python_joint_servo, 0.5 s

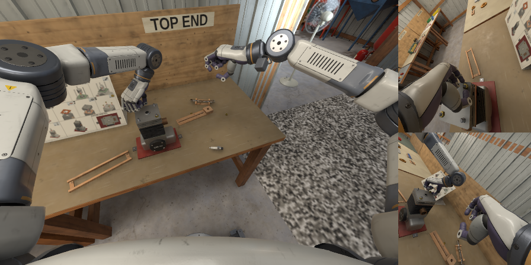R joints 92 43 -85 89 122 -35 -33, 633 -51 360, 21 45 -87, 37 78 50, 11, tips 18 29 107, 18 65 108, 6 44 74, -10 41 66, -21 39 59. L joints 102 20 -121 58 106 -111 168, 599 264 218, 0 1 -100, 72 -69 0, 10, tips 17 -29 106, 17 -65 108, 7 -44 74, -10 -40 66, -21 -39 60. Torso joints 768. Base. Head 0 50. Camera 127 0 635, 64 0 -77, 0 -100 0
right.servo_j([1.608, 0.750, -1.480, 1.554, 2.127, -0.608, -0.580])
right.gripper.move(0.011)
right.move_thumb(0.018, 0.029, 0.107)
right.move_index(0.018, 0.065, 0.108)
right.move_middle(0.006, 0.044, 0.074)
right.move_ring(-0.010, 0.041, 0.066)
right.move_little(-0.021, 0.039, 0.059)
left.servo_j([1.789, 0.354, -2.107, 1.020, 1.858, -1.938, 2.924])
left.gripper.move(0.010)
left.move_thumb(0.017, -0.029, 0.106)
left.move_index(0.017, -0.065, 0.108)
left.move_middle(0.007, -0.044, 0.074)
left.move_ring(-0.010, -0.040, 0.066)
left.move_little(-0.021, -0.039, 0.060)
torso.move(0.768)
base.move(0.000, 0.000, 0.000)
head.move(-0.001, 0.879)

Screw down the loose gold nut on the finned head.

right.servo_j([1.609, 0.749, -1.481, 1.555, 2.125, -0.606, -0.577])
right.move_thumb(0.017, 0.028, 0.107)
right.move_middle(0.006, 0.044, 0.075)
right.move_ring(-0.010, 0.041, 0.065)
right.move_little(-0.021, 0.040, 0.059)
left.servo_j([1.857, 0.258, -2.400, 0.892, 2.216, -1.862, 3.011])
left.gripper.move(0.005)
left.move_thumb(0.017, -0.033, 0.106)
left.move_index(0.018, -0.060, 0.108)
left.move_middle(0.006, -0.044, 0.073)
left.move_little(-0.021, -0.039, 0.059)
head.move(-0.002, 0.879)
